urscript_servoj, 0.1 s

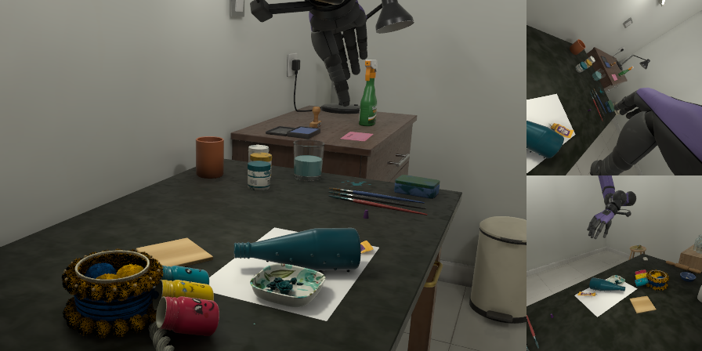R joints 17 22 79 78 -42 -37, 415 -361 310, -22 -29 -93, 38 -91 19, 91, tips 15 -6 122, 21 100 120, 4 101 123, -12 101 119, -28 99 100. Torso joints 505. Base. Camera 166 440 399, 40 -88 -27, -91 -42 3
servoj([0.3000, 0.3915, 1.3747, 1.3594, -0.7404, -0.6494])
rq_move(6)
set_thumb([0.015, -0.006, 0.122])
set_index([0.021, 0.100, 0.120])
set_middle([0.004, 0.101, 0.123])
set_ring([-0.012, 0.101, 0.119])
set_little([-0.028, 0.099, 0.100])
set_torso([0.505])
set_base([0.000, 0.000, 0.0000])

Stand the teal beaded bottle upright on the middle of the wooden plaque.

servoj([0.2997, 0.5196, 1.1707, 1.3659, -0.7040, -0.7372])
rq_move(5)
set_middle([0.004, 0.102, 0.123])
set_ring([-0.013, 0.101, 0.119])
set_little([-0.028, 0.099, 0.099])
